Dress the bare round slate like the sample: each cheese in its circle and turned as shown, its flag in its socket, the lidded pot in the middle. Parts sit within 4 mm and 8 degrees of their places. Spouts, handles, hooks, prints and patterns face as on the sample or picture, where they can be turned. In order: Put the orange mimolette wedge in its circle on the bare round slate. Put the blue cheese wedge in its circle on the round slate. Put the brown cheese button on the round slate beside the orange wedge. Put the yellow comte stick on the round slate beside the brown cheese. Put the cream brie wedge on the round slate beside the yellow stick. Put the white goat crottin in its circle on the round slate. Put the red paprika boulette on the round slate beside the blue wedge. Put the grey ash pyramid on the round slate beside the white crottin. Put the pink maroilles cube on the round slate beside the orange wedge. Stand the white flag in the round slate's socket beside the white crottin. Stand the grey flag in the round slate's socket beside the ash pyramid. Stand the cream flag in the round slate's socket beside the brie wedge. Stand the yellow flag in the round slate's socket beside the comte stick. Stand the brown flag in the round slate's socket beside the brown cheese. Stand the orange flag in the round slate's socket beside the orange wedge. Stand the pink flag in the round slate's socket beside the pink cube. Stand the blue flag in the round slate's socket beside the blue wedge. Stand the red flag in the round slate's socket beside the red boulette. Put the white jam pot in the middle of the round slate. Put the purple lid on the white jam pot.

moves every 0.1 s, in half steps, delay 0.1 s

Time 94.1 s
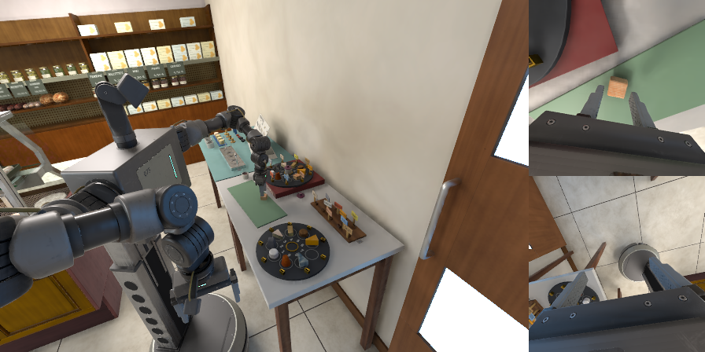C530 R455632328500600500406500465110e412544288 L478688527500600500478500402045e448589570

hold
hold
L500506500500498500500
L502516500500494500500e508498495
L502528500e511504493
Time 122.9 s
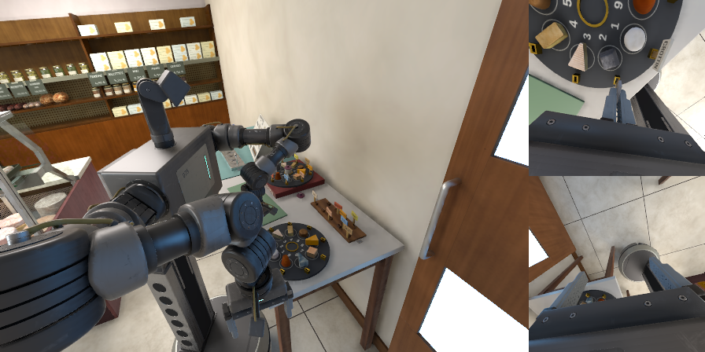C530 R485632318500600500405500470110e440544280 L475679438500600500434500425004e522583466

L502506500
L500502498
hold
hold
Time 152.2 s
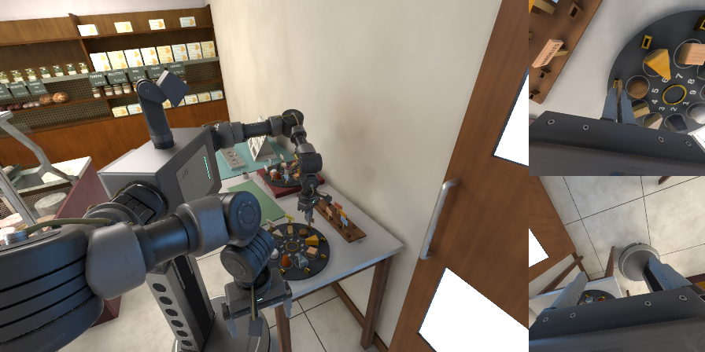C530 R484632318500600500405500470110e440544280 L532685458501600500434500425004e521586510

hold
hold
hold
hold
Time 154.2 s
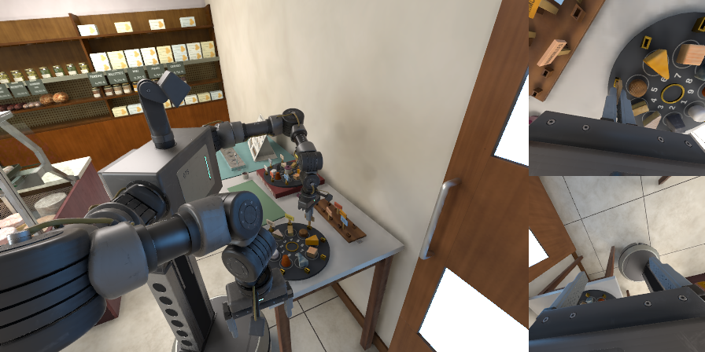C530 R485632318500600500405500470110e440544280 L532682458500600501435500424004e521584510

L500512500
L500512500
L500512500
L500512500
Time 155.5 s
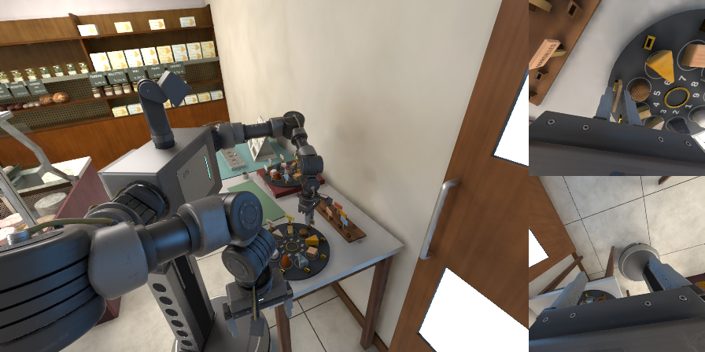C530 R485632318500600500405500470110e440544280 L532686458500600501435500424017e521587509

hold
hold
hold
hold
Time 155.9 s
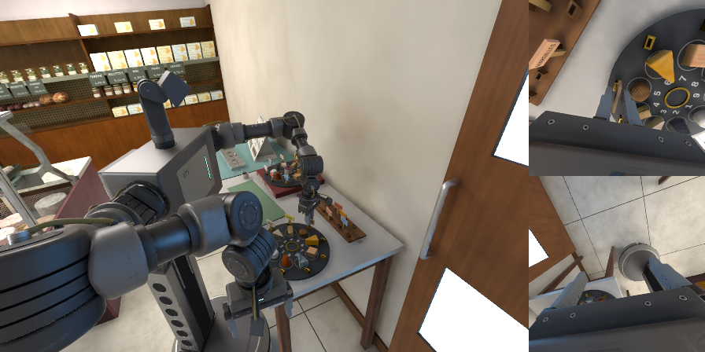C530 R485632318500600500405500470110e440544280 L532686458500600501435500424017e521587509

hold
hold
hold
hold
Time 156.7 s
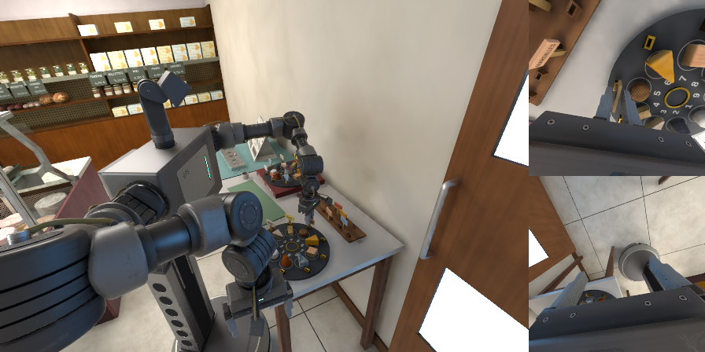C530 R485632318500600500405500470110e440544280 L532686458500600501435500424017e521587509

L500496500
L500484500
L502466500
L512436503500506500500
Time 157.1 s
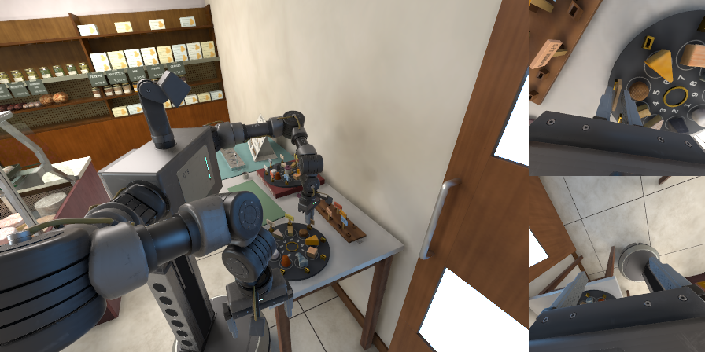C530 R485632318500600500405500470110e440544280 L532684458500600501435500424017e521586509

L532416506500514500500
L569430515500530502500
L605460523500542502500e501464482
L626486528500550500500e506478464
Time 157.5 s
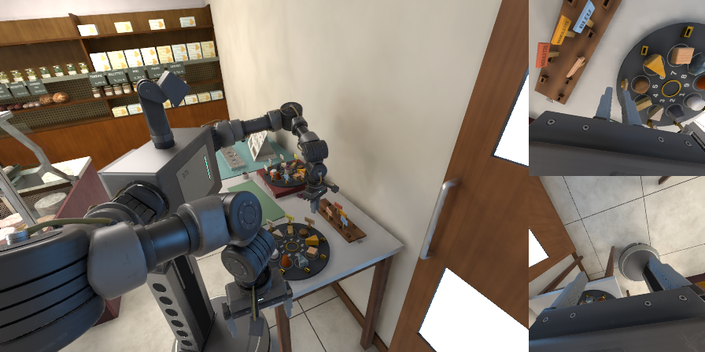C530 R484632318500600500405500470110e440544280 L541671460500600500425500434017e520577511

L632498529500554500500
L623510526500546500500
L607520523500534498500
L567532514500520498500
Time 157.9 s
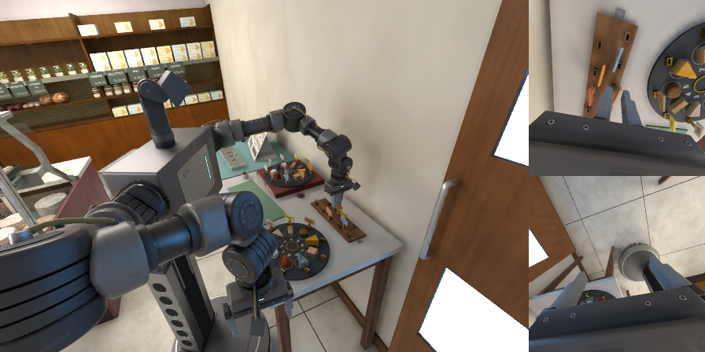C530 R485632318500600500405500470110e440544280 L566671465499600500408499461017e522575501

L532536508
L508532503
L502522502
L500512500
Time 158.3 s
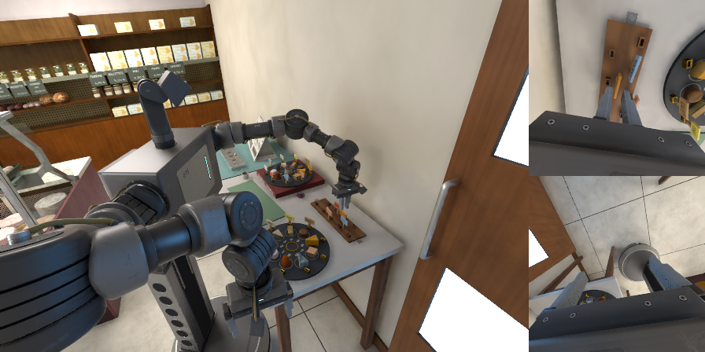C530 R485632318500600500405500470110e440544280 L573677467499600500405499467017e523581494

L498508500
hold
hold
hold
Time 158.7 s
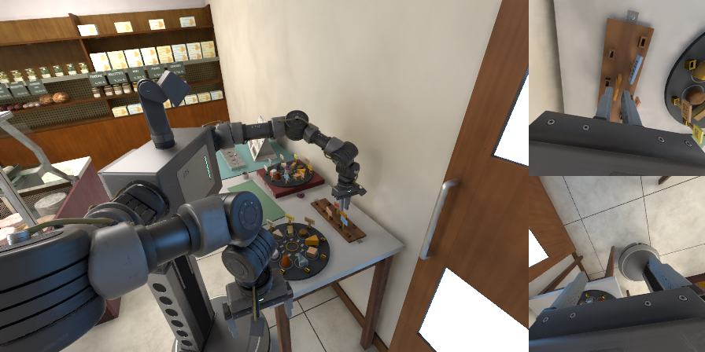C530 R485632318500600500405500470110e440544280 L573679467500600500406500467017e523582494

L500506500
L498514498
L498528498
L500536498
L500532500
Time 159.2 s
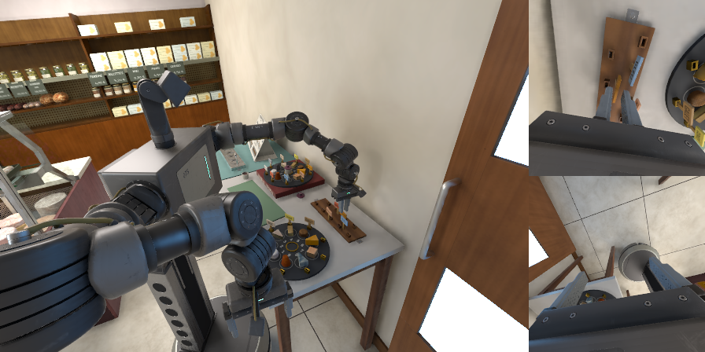C530 R485632318500600500405500470110e440544280 L572681466500600500406500467017e524584493

L500524500
L500510500
hold
hold
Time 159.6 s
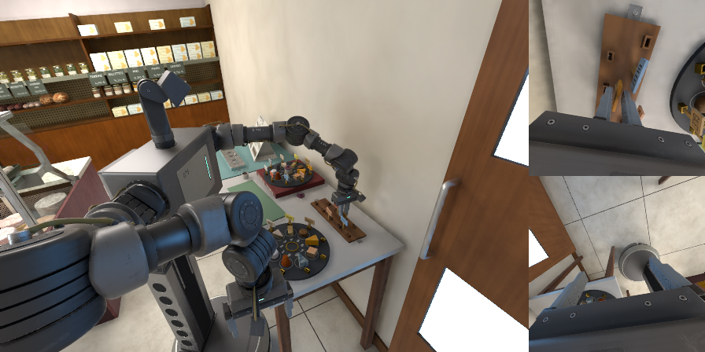C530 R485632318500600500405500470110e440544280 L572686466499600500406500467017e524588492

hold
hold
L500500500500500500493
hold
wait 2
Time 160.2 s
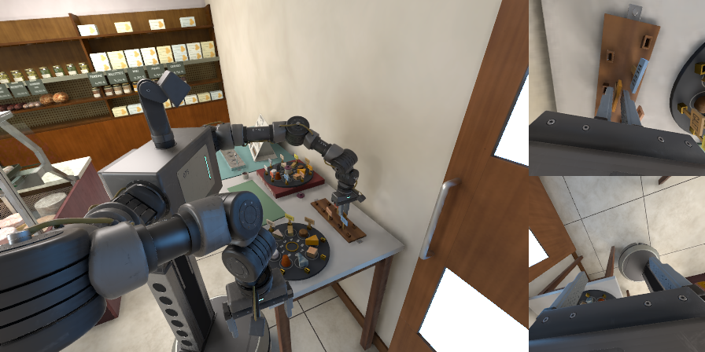C530 R485632318500600500405500470110e440544280 L572686466500600500406500467010e524588492

L500500500500500500497
hold
L500500500500500500497
hold
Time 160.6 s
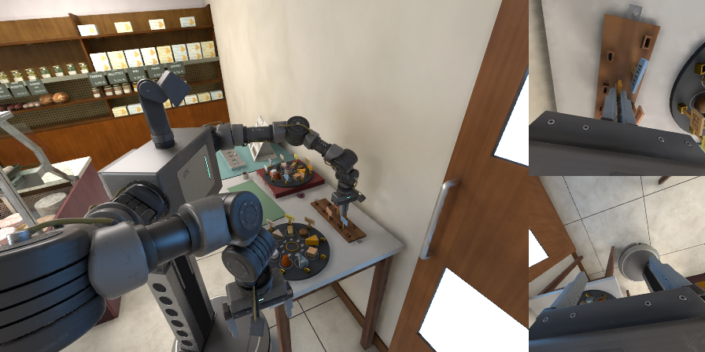C530 R485632318500600500405500470110e440544280 L572686466500600500406500467004e524588492

hold
L500500500500500500504
hold
hold
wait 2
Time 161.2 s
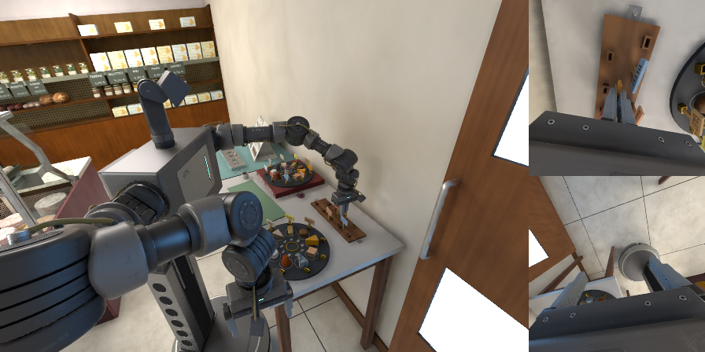C530 R485632318500600500405500470110e440544280 L572686466500600500406500467004e524588492

hold
L500486500
L500466500
L498432498500498500500
L490406493500494500500
L470400472500484500500
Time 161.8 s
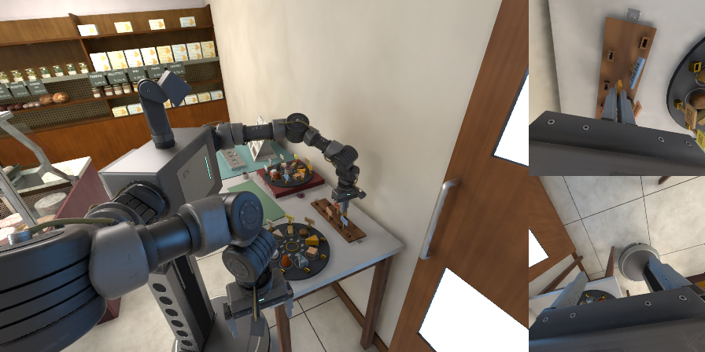C530 R485632318500600500405500470110e440544280 L572680466500600500406500467004e524583494

L445414448500474500500
L425450423500462500500
L412480410500456500500
L408506406500454502500
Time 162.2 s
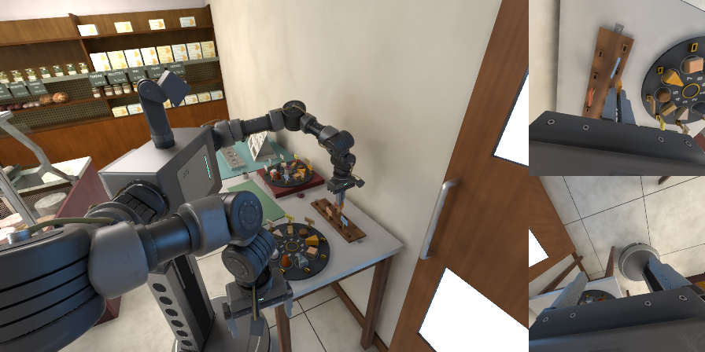C530 R485632318500600500405500470110e440544280 L563663457501600500413501451004e522572497

L410518408500458502500e503498458
L431548429500466502500e505516454
L455572457500476500500e506540464
L477574480500484500500
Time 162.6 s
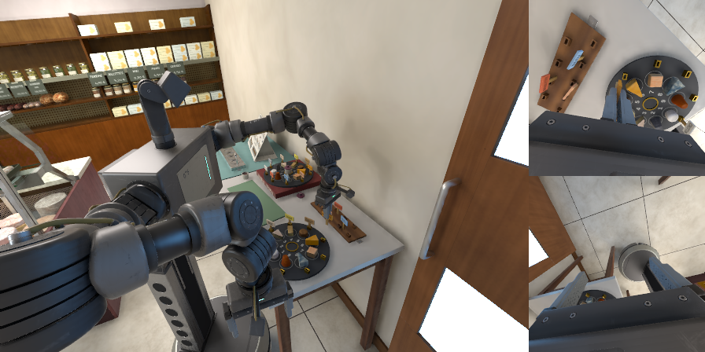C530 R485632318500600500405500470110e440544280 L546667440500600501429501429004e523574490

L492556493
L500534502
L500520502
L500510500
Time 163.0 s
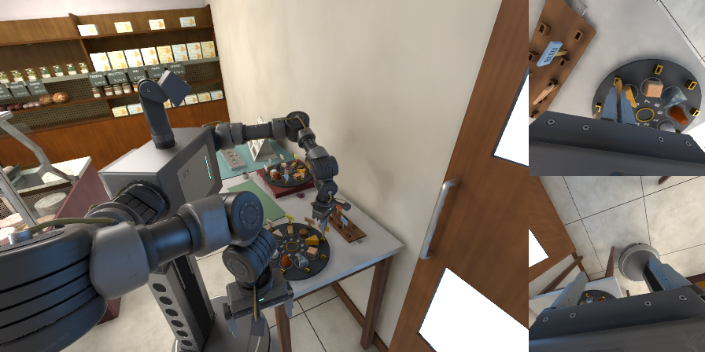C530 R485632319500600500405500470110e440544280 L544680437500600501434500424004e524582487

hold
L500502500
hold
hold
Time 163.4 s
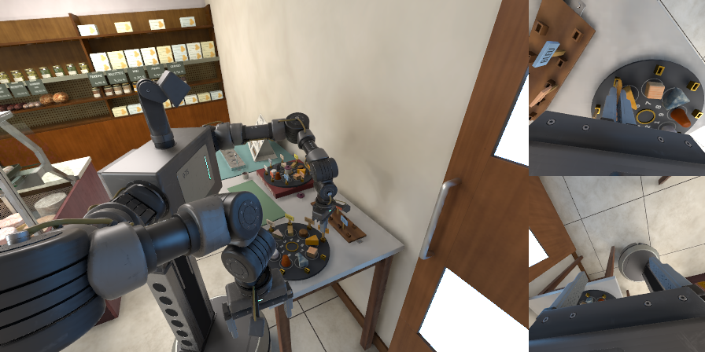C530 R485632318500600500405500470110e440544280 L544681437500600501434501425004e524583487

hold
hold
L500502500
L500506500
L500510500
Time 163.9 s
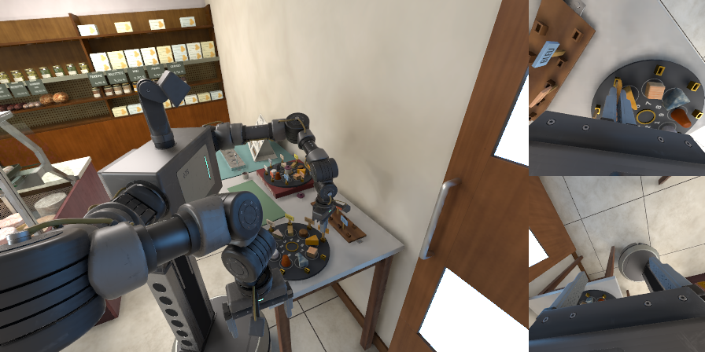C530 R485632318500600500405500470110e440544280 L544681437500600501434501425004e524583487

L500512500
L500512500
L498512500
L498512500
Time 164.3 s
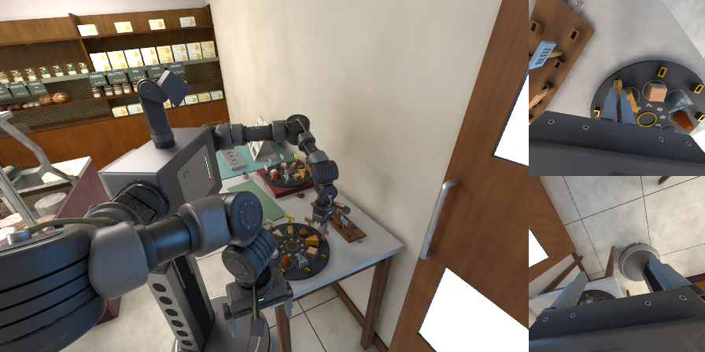C530 R485632318500600500405500470110e440544280 L544683437500600501434501424004e524585487

L500512500
L500512500
L500508502
L500504502
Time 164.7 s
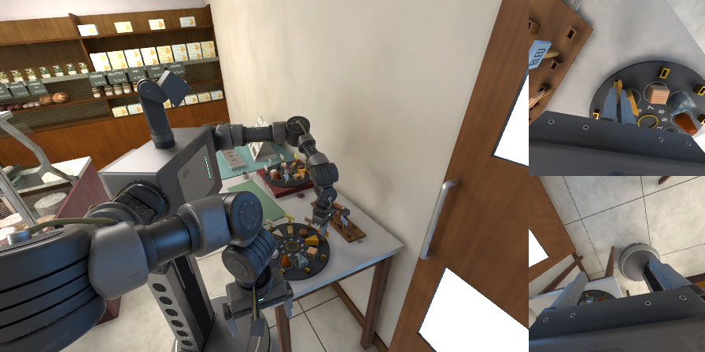C530 R485632318500600500405500470110e440544280 L543686437500600501434501425004e524586486

hold
hold
L500500500500500500513
hold
hold
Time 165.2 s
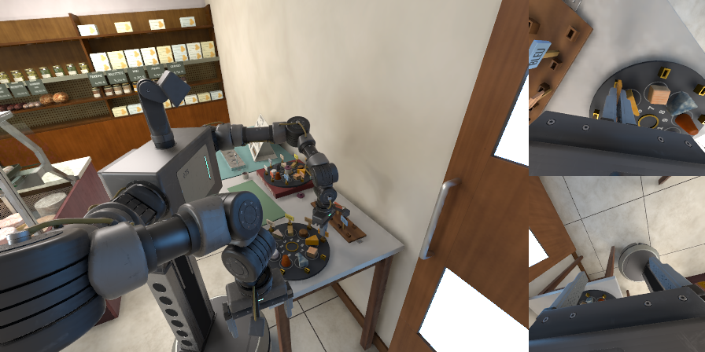C530 R485632318500600500405500470110e440544280 L544686437500600501434501425016e524587486

hold
hold
hold
hold
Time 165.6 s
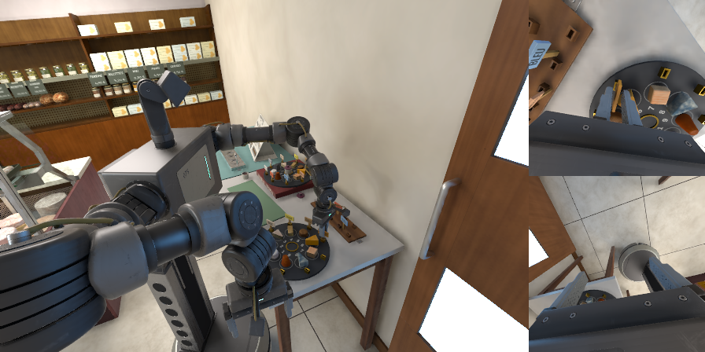C530 R485632318500600500405500470110e440544280 L544686437500600501434501425017e524587486

hold
L500486500
L500468502498502500500
L503438510498508500500
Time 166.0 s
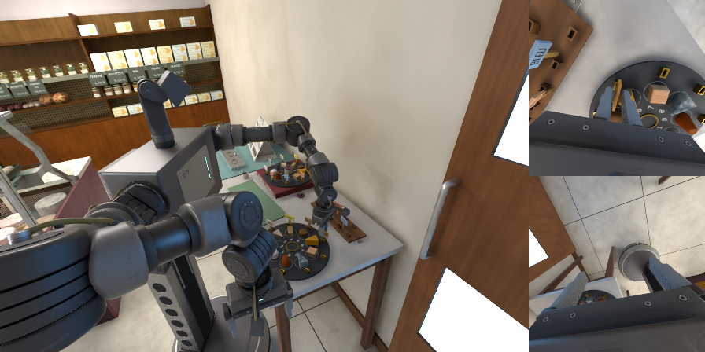C530 R485632318500600500405500470110e440544280 L544684437500600501434501425017e524586486

L508418525500516500500
L524428560500532500500
L536456593500548502500
L544482615500560502500
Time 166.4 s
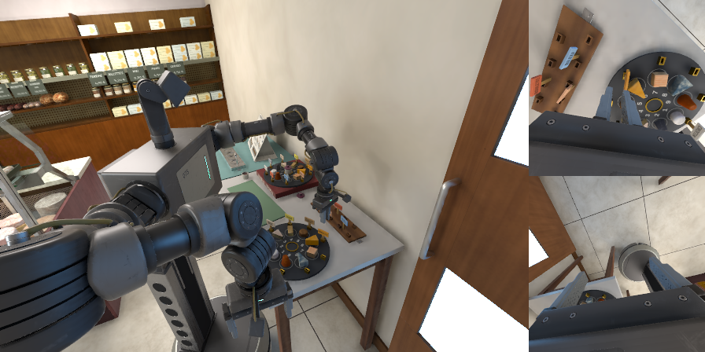C530 R485632318500600500405500470110e440544280 L547671445500600500423500436017e523576493

L546496617500562500500e486476565
L543512609500552500500
L536524591500538500500
L522532558500522500500
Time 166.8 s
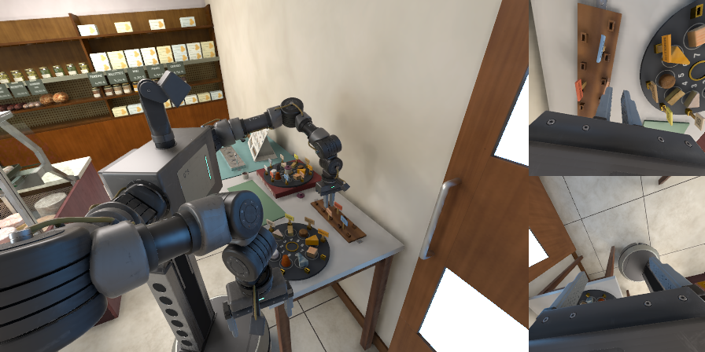C530 R485632319500600500405500470110e440544280 L556671467500600500405500469017e520572507

L510534525
L504528506e504532500
L500520500e502526504
L498512500e500518504
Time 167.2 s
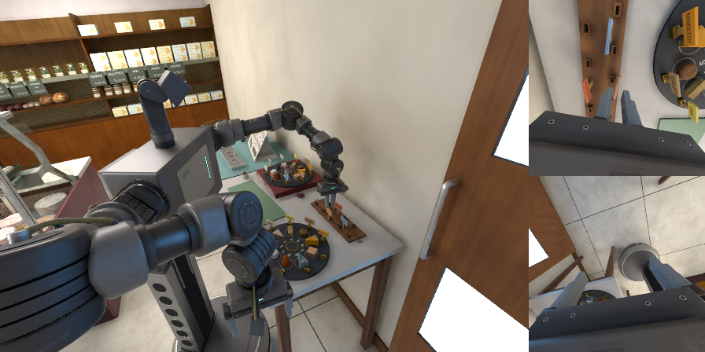C530 R485632318500600500405500470110e440544280 L558677472500600500403500476017e520576510

L498508500
hold
hold
hold
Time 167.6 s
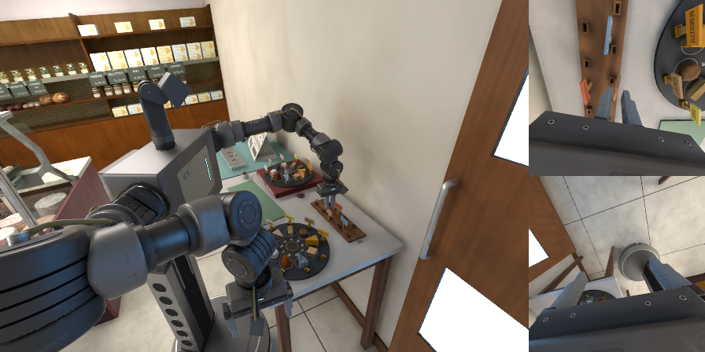C530 R485632318500600500405500470110e440545281 L557678472500600500403500475017e520579511

L500508500500502500500
L500516500
L500528500
L502536500
L500534500
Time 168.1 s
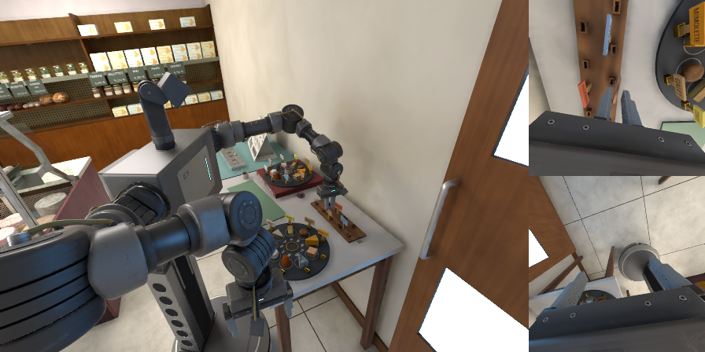C530 R485632318500600500405500470110e440545281 L558681472500600500403500476017e520581510

L500524500
L500512500
hold
hold
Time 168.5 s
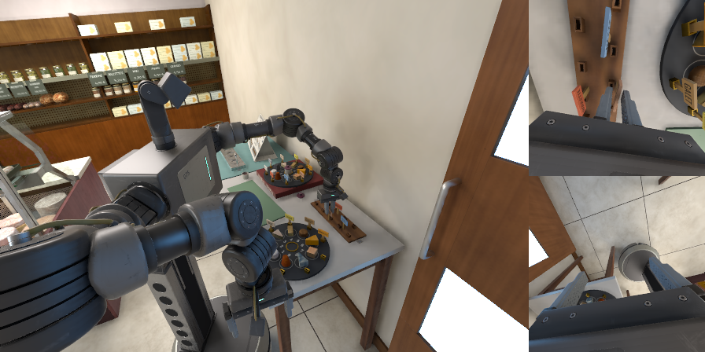C530 R485632318500600500405500470110e440545281 L558687472500600500403500476017e521584509

hold
L500500500500500500493
hold
hold
L500498500500500500497
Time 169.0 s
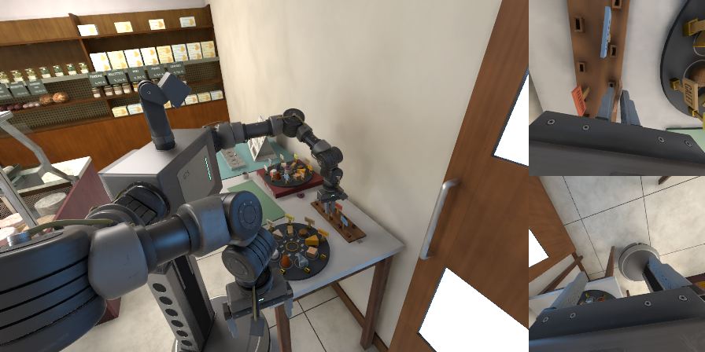C530 R485632318500600500405500470110e440545281 L558687472500600500403500476010e521584509

hold
L500500500500500500497
hold
hold
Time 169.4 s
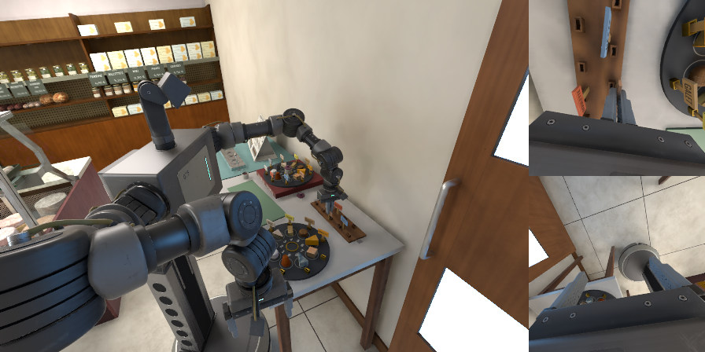C530 R485632318500600500405500470110e440545281 L558686472500600500403500476004e521584509

L500498500500500500504
hold
hold
hold
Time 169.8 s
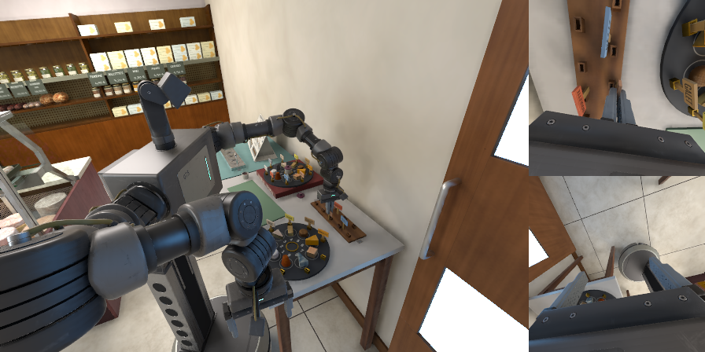C530 R485632318500600500405500470110e440545281 L558686472500600500403500476004e521584509

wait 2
L498486502
L498466500
L497434492500496500500
L493412478502492500500
L482414443500486500500
